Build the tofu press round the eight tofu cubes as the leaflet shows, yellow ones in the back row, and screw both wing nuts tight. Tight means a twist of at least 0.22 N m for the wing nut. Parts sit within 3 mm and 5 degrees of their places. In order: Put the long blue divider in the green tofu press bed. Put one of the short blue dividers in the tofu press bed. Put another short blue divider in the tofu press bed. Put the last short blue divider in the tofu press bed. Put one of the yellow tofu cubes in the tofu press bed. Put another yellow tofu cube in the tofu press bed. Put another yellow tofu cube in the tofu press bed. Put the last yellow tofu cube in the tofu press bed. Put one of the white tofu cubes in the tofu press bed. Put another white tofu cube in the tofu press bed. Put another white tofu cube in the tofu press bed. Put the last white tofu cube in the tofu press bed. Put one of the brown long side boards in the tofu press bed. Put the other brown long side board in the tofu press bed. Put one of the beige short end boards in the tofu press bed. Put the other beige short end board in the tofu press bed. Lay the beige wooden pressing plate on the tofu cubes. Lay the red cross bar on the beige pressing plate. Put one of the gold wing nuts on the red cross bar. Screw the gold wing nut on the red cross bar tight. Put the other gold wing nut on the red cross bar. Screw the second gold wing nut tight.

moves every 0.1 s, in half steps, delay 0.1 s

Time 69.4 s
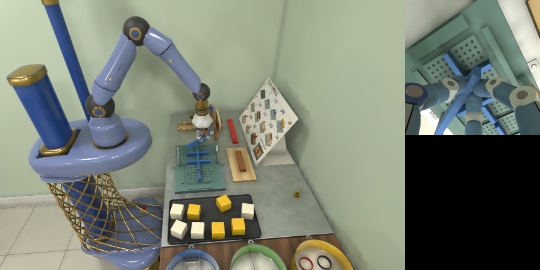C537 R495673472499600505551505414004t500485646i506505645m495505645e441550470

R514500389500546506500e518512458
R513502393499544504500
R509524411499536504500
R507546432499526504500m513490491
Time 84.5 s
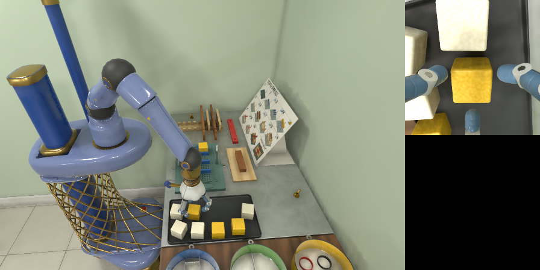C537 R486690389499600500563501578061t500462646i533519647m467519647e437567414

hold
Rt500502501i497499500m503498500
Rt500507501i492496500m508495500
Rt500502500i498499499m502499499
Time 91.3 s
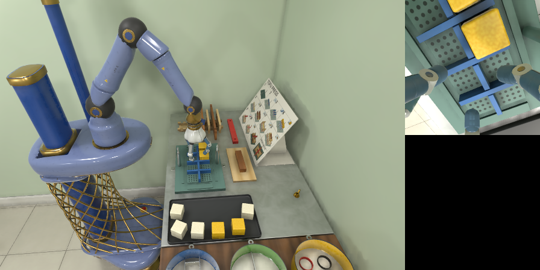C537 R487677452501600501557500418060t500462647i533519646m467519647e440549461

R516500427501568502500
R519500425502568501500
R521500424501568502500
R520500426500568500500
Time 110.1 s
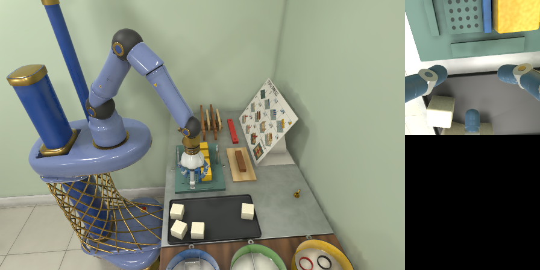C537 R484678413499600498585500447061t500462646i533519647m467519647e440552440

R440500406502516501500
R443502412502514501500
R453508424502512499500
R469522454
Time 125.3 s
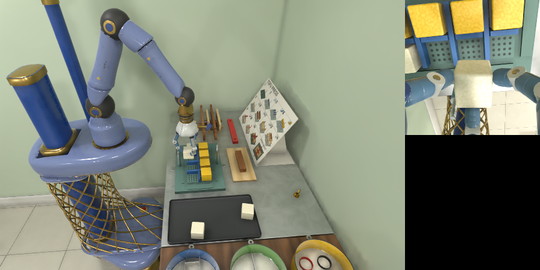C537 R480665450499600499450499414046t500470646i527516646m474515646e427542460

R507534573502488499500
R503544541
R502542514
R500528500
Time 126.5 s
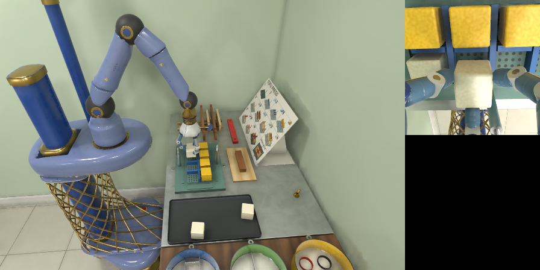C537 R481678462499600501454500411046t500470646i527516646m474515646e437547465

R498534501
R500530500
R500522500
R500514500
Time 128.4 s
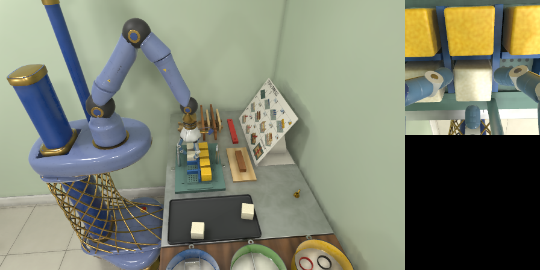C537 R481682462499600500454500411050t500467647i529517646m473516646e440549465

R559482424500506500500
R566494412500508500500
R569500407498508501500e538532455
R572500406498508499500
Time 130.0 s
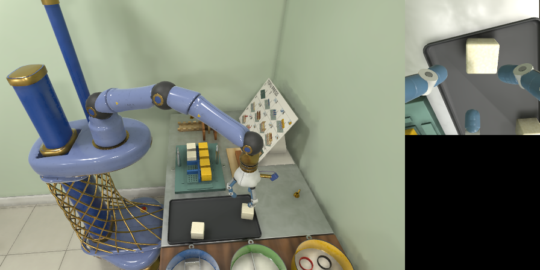C537 R535678392500600499437499423061t500461647i533519646m467519646e466595430

R503526497
hold
hold
hold
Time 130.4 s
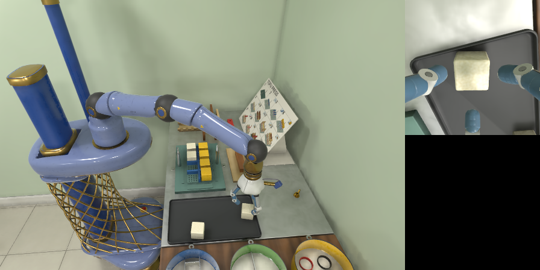C537 R537683389500600498436498423061t500461647i533519646m467519646e467602428

R502516501499498498500
R504532501
R504538499
R502532499
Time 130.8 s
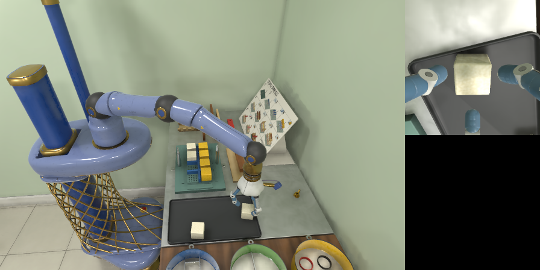C537 R538687389501600498437499423061t500461647i533519646m467519646e468604428

R498520501
R500506500
hold
Rt500503500i498499500m502499500
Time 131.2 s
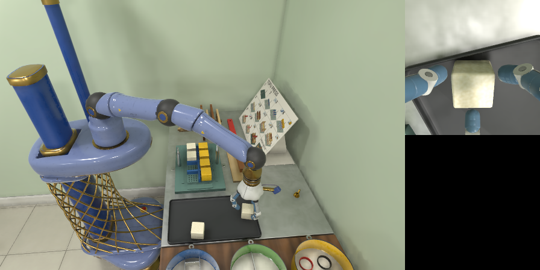C537 R538691389501600498437499423061t500461647i533519646m467519646e468607427

Rt500508500i493496500m507496500
Rt500503500i499499500m501499500
Rt500504499i494497499m505497499
Rt500504499i494496499m505497499
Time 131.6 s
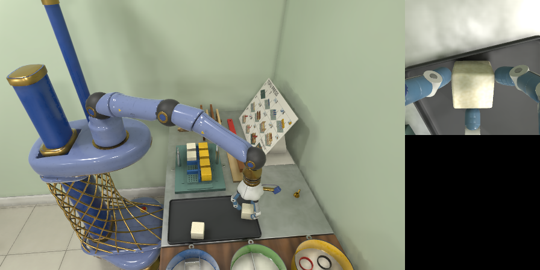C537 R538691389501600498437499423052t500466647i530517646m471517646e468607427

Rt500505499m507496499
Rt500505499i495496499
hold
Ri495496498
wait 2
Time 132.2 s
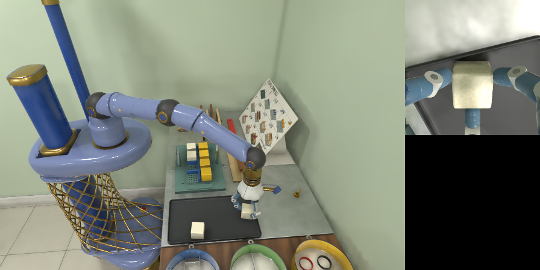C537 R538691389501600498437499423048t500468646i528516646m473515646e468607427

R500478500
R499454502
R487432514500498500500
R472428528500496500500
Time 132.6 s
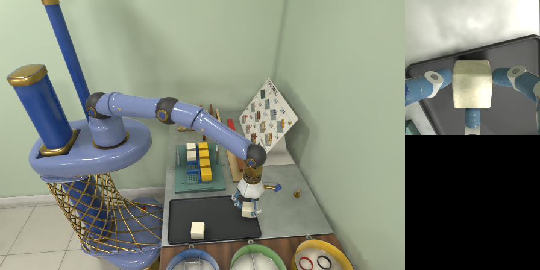C537 R538687389501600498437499423047t500468646i528516646m473515646e468604428

R453446550500494500500
R437472566501494502500e461384539
R427486577501492502500
R426488580501490502500i496499499m504497498
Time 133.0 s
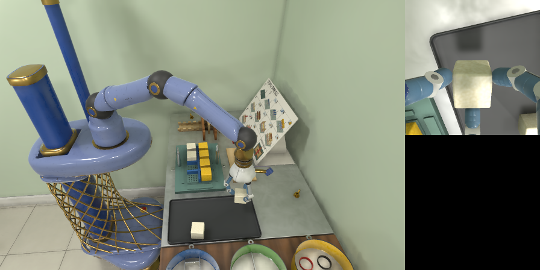C537 R529676398502600497439499421047t500468646i528515646m473515646e462581435

R425488578501492502500
R425490578501492502500
R425490578501492504500i496498499
R427488577501492504500
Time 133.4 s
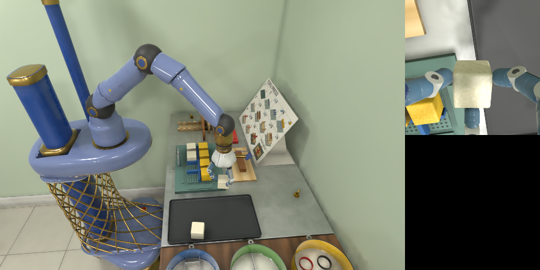C537 R514674414502600497444499417046t500468646i527516646m474515646e453563444

R429488577501492502500
R427488577501490502500
R427488577501490502500
R427490575501492502500
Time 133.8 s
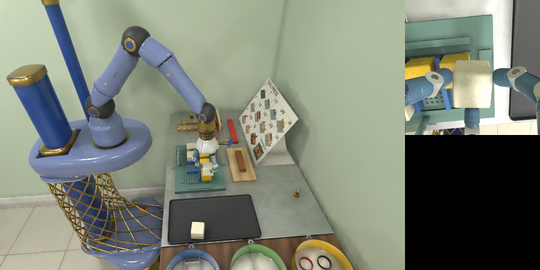C537 R498672430502600497449499414046t500468646i527516646m474514646e443552452

R430492572502492501500i497497499
R437498566503494503500
R460516544501496504500
R484532519501498502500
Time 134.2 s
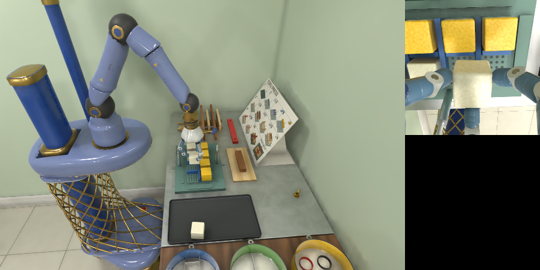C537 R485670444502600498454499411046t500468646i527516646m474514645e433545459

R499526502
hold
hold
hold
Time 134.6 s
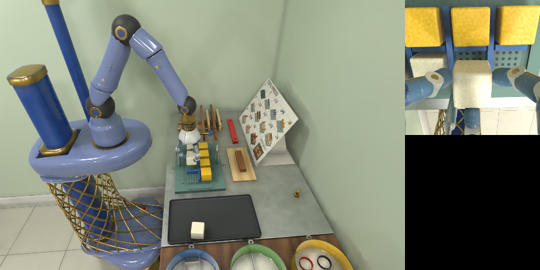C537 R482675447501600498455499411046t500468646i527516646m474514645e435546459

R500510500
R501522502502498501500
R501532502
R500536500
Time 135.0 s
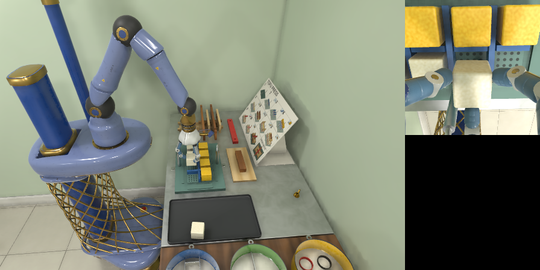C537 R482677448501600499456499410046t500468646i527515646m474514645e437547459

R499534498
R500530500
R500522500
R500516500
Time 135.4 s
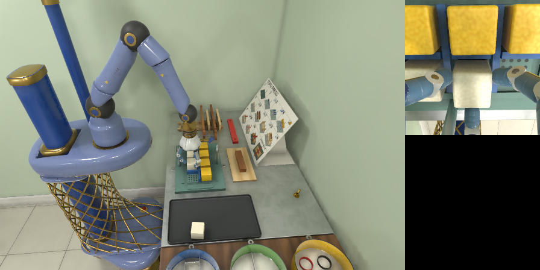C537 R482684448500600499456499410046t500468646i527515646m474514645e443551458

hold
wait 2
Rt500502500i498498500m502498500
Rt500501500i499499500m501499500
Rt500499500i501500500m499500500
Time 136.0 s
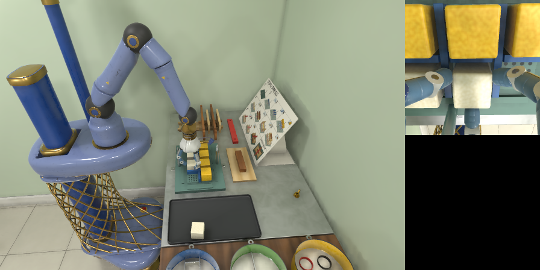C537 R482686448500600499456500410046t500468646i527516646m474514646e444552457

R500502500t500499500i501501500m499501500
Rt500499500
hold
hold
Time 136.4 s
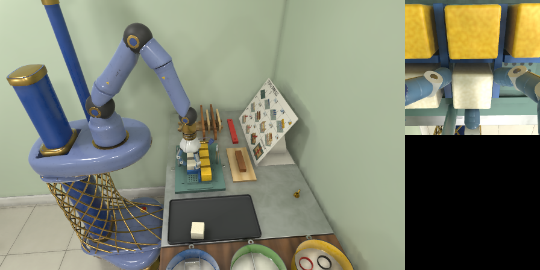C537 R482687448500600499456500410049t500467646i528516646m473515646e444552457

R500476500
R500456494500504500500t500497500i502501500m498501500
R504456462500524500500t500495500i504502500m497502500e471480485
R507472424500546500500m495503500
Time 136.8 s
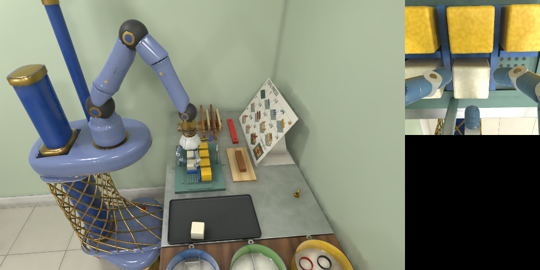C537 R482682447501600499455500411050t500467646i529517646m473515646e441550458

R510488398502562501500
R509496394502568501500m497502500
R511498392501570502500m498501501
R510500390500568500500i501500501m499501501
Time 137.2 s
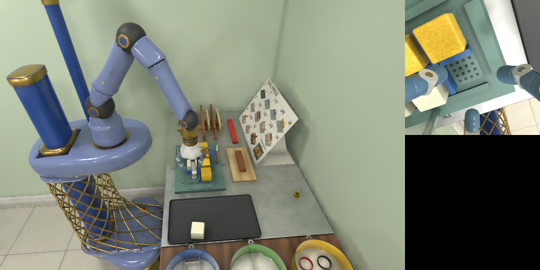C537 R484678426500600501420500440059t500462646i532519646m468518646e440550451

R510500388500568500500
R510498390500568500500
R511498392498570501500
R511498392498570501500
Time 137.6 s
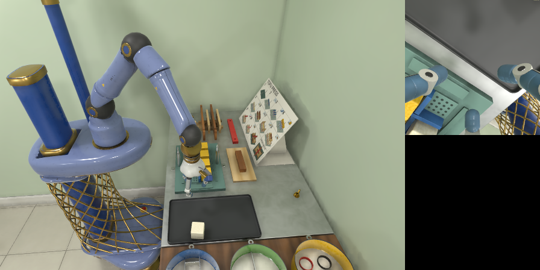C537 R486678403499600501401500486061t500462646i533519647m467519647e445556443

R510498390500568500500e523542455
R510498390500568500500e522546449
R509500392500566500500
R510506404498560501500
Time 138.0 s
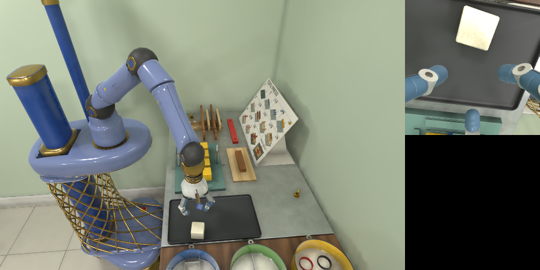C537 R488678383499600502405499530061t500462646i533519647m467519647e451565434

R506522436498540501500
R504536474
R501526496498504499500
R500510500
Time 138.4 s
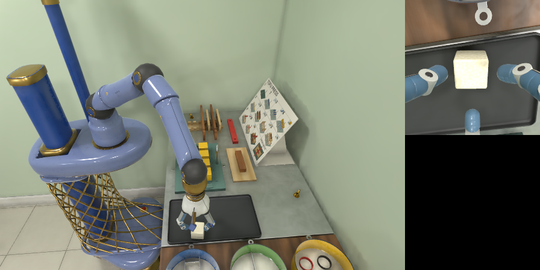C537 R489682370498600502418498557061t500462646i533519647m467519647e455575426

hold
hold
R502514501500498500500
R502530501
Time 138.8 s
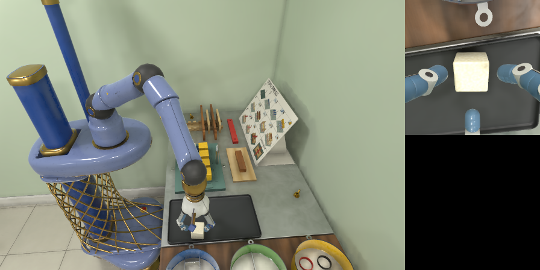C537 R490683369499600501418499557061t500462646i533519647m467519647e455575426

R502536501498498499500
R501532502
R501518502
R500506500500500500500
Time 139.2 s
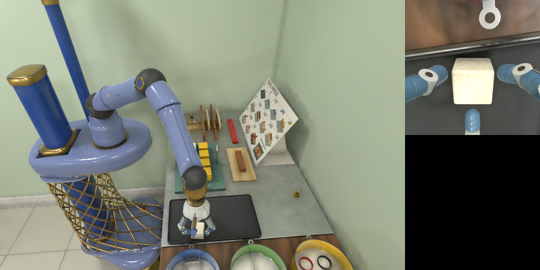C537 R490690370500600500417500556061t500462646i533519647m467519647e456578425

hold
Rt500502500i497499500m503499500
Rt500508500i492496500m507496500
Rt500501500i497499499m502499499
Rt500505499i493496498m506496498
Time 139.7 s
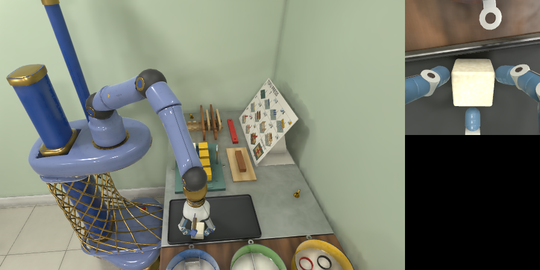C537 R490690370500600500417500556053t500466646i530517647m471517647e457579425

Ri494496498m505497498
Rt500505499i494496498m506497499
hold
Rt500505499
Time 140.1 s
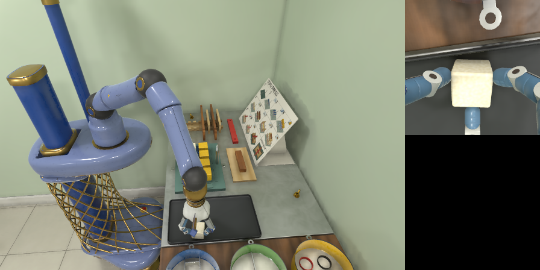C537 R490690370500600500417500556048t500467646i527516646m474515645e457579425

Rt500504499m503498499
hold
hold
R498476501
R497454505500496500500
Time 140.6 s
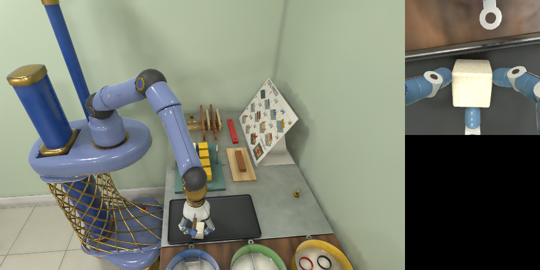C537 R490690370500600500417499556047t500467646i527516646m474515646e457579425

R496450532500474500500
R494462564500452500500
R493472583500438500500
R492478587501432502500
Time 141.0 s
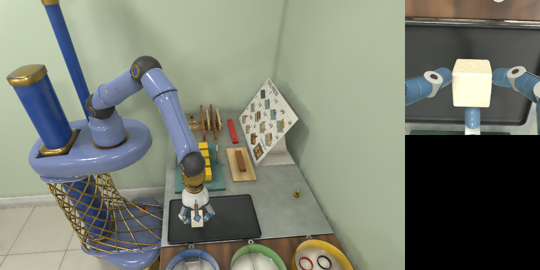C537 R489681378500600500407500536047t500467646i527516646m474515646e453570430

R490480587499432502500m504497499
R491480589499432502500
R491480589500432500500i496498499e465456530
R492480587501432502500
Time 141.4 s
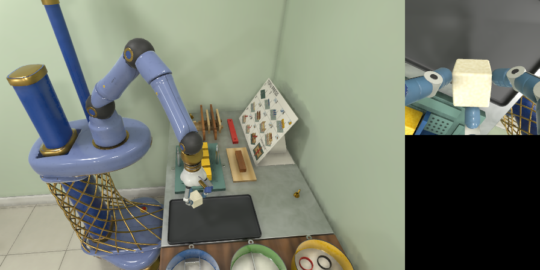C537 R487678394500600499400500493047t500467646i527516646m474515646e448559439

R490480587501432502500
R491480589501432502500
R490480587501432502500
R490480586501432502500
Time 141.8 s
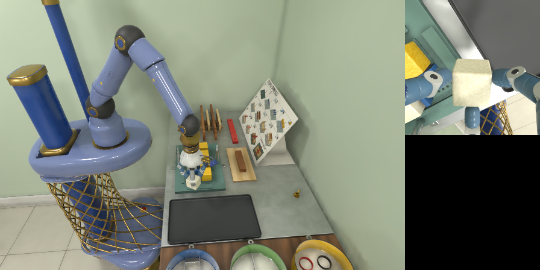C537 R485673415500600498419499441046t500467646i527516646m474515646e440551446

R491482585502434501500
R492490579502440499500
R494510549500460500500
R497530521
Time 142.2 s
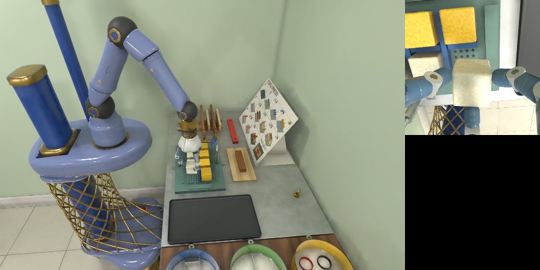C537 R483671430500600499449499414046t500467646i527516646m474515646e434546452

R501526504502496501500
R500510500
hold
hold
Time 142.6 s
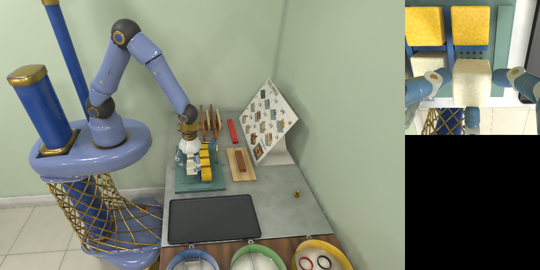C537 R483675433500600499457499410046t500467646i527516646m474515646e437548452

R502508499503498503500i497498500
R502516499505496505500
R501528498503496505500
R499534498
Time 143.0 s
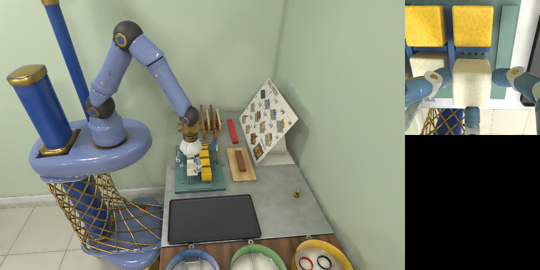C537 R483677433498600501458500409046t500468646i527516646m474515646e438549450

R500536500500500500500
R500532500
R498526501
R498518501
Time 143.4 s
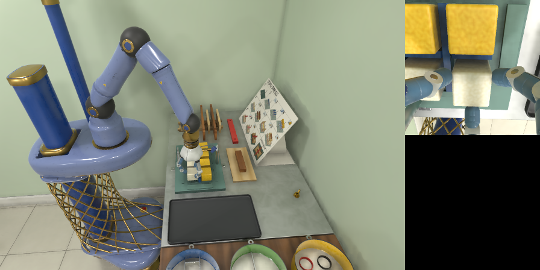C537 R483685432497600501459500409046t500468646i527516646m474515646e444553449

R500510500
hold
Ri497497499
hold
R500500500
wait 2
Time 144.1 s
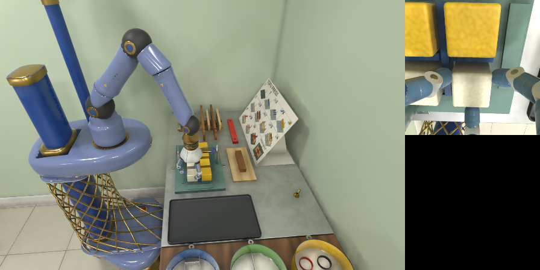C537 R483686433497600501459500409046t500468646i526515646m474514645e445554448

hold
R500500500
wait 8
Rt500501500i498499499m502499499
Rt500501500i499500500m501500500
Rt500499500i501500500m499500500
R500500500t500498500i502501500m499501500
hold
Ri501500500
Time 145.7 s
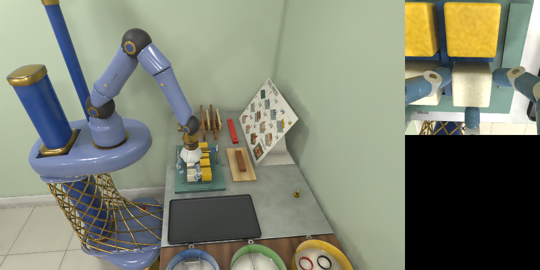C537 R483686433497600501459500409048t500466646i528516646m473515646e445554448

hold
R500490500
R500470500
R503458518500490500500t500504500i496497500m502499501
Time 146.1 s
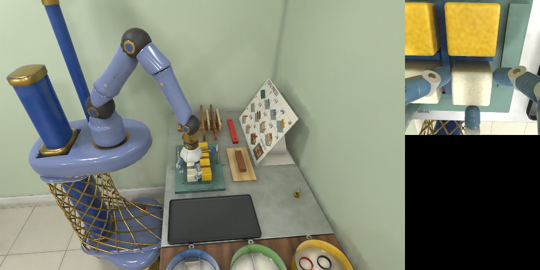C537 R483685433497600502459500409050t500465646i528517646m473515645e444554448

R506462554500470500500t500509500i491495500m507496501
R511474588500452500500t500511501i490494500m508495501
R512484608500442500500t500510500i496498500m504498500
R512492617501436502500t500504500i496498500m504498500
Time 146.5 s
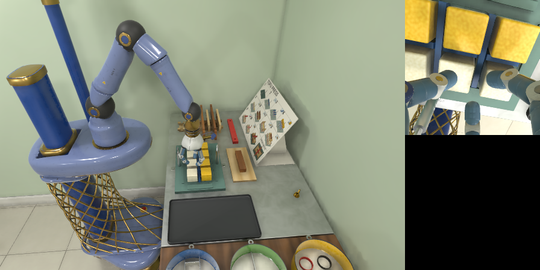C537 R484678445497600501482500402033t500475647i521512647m479512647e440549454

R513494619501434502500i498499499m503499499
R515494620502436499500t500503499i493496498m507496498
R513492621502436499500t500500501i500499500m500499500
R513494619502434501500t500503499i497498499m503498499
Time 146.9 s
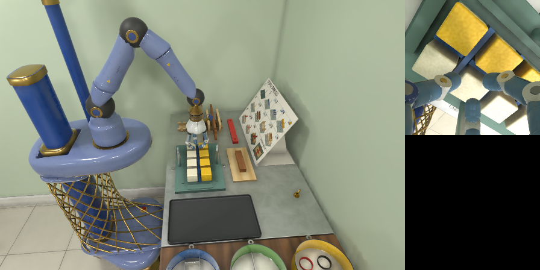C537 R487676470497600499528500404024t500478646i517510646m483510646e440549463

R515494618502434501500t500500501i502501501m498501501
R515494618502436501500e518516530
R513494621504436499500e520520530
R513494621504434499500
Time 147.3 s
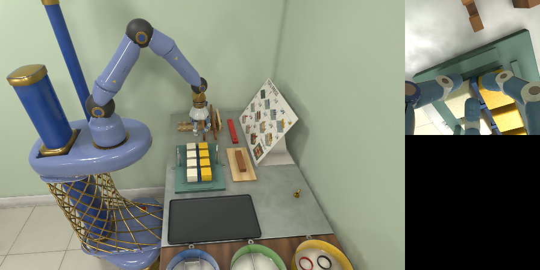C537 R490675495496600498569502428025t500479647i517510646m482510646e443551471

R513494619502434499500
R515494618502436501500
R515494618504436501500
R514494614504436501500
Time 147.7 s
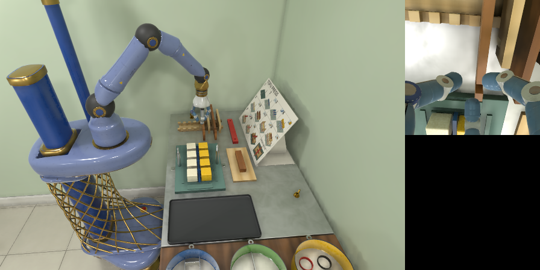C537 R493674520496600498594503467026t500479647i518510646m482510646e447557480

R512498608502440499500
R508508587502454499500
R504526547502476499500
R502532514502492499500
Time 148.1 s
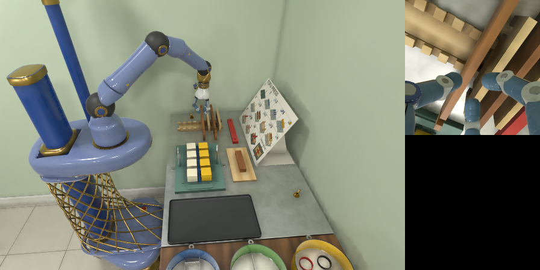C537 R495674538496600497600504503026t500479647i518510646m482510646e453566489

hold
hold
R499500498
hold
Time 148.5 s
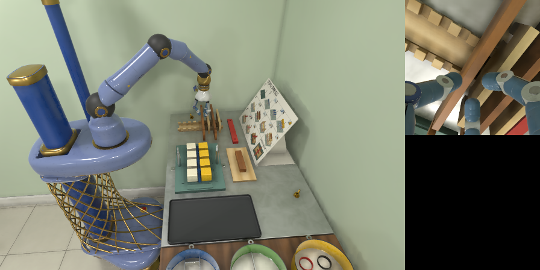C537 R495678540496600498600504507026t500479647i518510646m482510646e454569491

R499508498
R499520498502500501500
R499532498
R501536498
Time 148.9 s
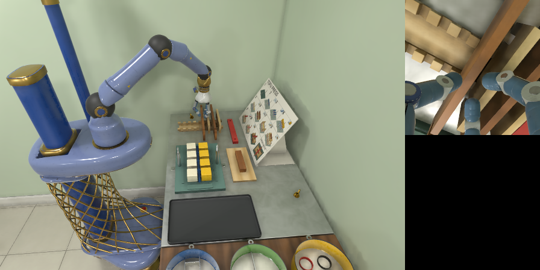C537 R495681540495600499600505507026t500479647i518510646m482510646e455570491

R500528500
hold
hold
hold
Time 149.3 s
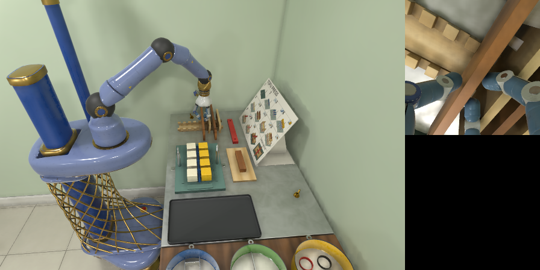C537 R495686540495600499600505507026t500479647i518510646m482510646e457573492

Rt500506499i496498500m504498500
R500500500
Rt500505500
Rt500499500i496498500m504498500
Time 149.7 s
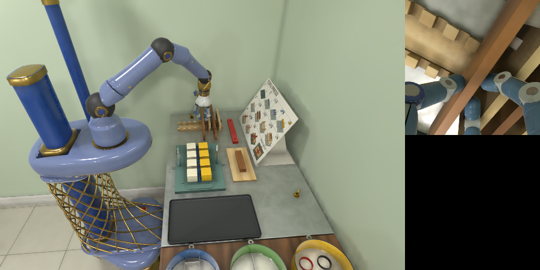C537 R495686540495600499600505507019t500483646i515509647m485509647e457573492

Rt500499500i501500500m504497500
Rt500502500i500499500m500499500
Rt500508497i494496496m506496496
Rt500513495i487492493m511493493
